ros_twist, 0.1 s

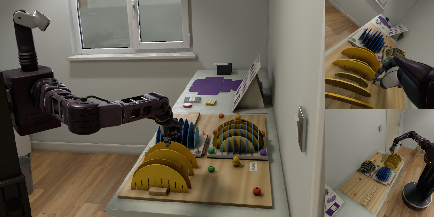R 402 -374 164, 1 -1 -100, 86 51 1, 0, tips 17 31 105, 17 49 106, 5 33 54, -8 32 49, -18 32 46. Base. Camera -277 -1426 683, 51 81 -30, 84 -54 -6

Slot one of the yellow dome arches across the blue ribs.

twist: {linear: {x: -0.009, y: 0.066, z: -0.107}, angular: {x: 0.02, y: 0.04, z: 0.56}}
gripper: {position: 0.000}
thumb: {thumb_x: 0.000, thumb_y: 0.000, thumb_z: 0.000}
index: {index_x: 0.000, index_y: 0.000, index_z: 0.000}
middle: {middle_x: 0.000, middle_y: 0.000, middle_z: 0.000}
ring: {ring_x: 0.000, ring_y: 0.000, ring_z: 0.000}
little: {little_x: 0.000, little_y: 0.000, little_z: 0.000}
cmd_vel: {linear: {x: 0.000, y: 0.000}, angular: {z: 0.00}}
